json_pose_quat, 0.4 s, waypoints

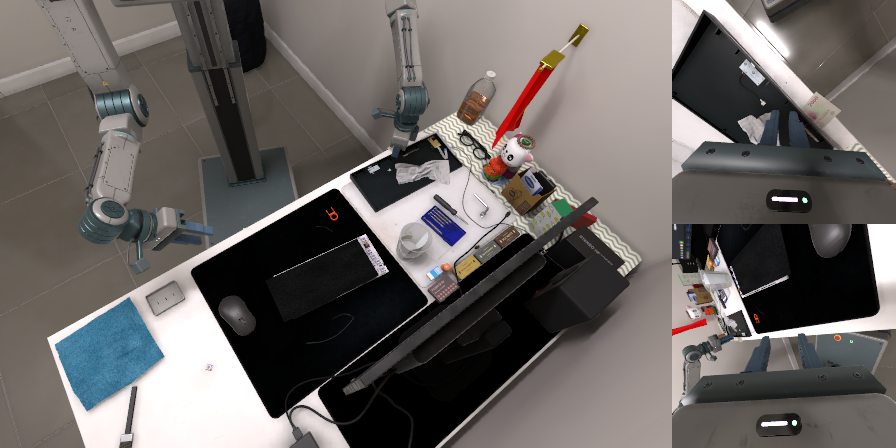R 536 -76 935, -6 68 -73, 2 -73 -68, 39. L 296 512 813, 0 0 -100, -87 49 0, 14. Camera 952 102 1720, -43 16 -89, 23 97 6
{"right": {"position": [0.536, -0.076, 0.935], "rotation": [0.365, -0.931, -0.018, 0.024], "gripper": 0.039}, "left": {"position": [0.296, 0.512, 0.813], "rotation": [0.001, 0.504, -0.864, 0.001], "gripper": 0.014}}

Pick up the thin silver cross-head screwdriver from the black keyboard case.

{"right": {"position": [0.469, -0.020, 0.900], "rotation": [0.521, -0.852, -0.024, 0.034], "gripper": 0.026}, "left": {"position": [0.285, 0.545, 0.814], "rotation": [0.000, 0.649, -0.761, 0.002]}}
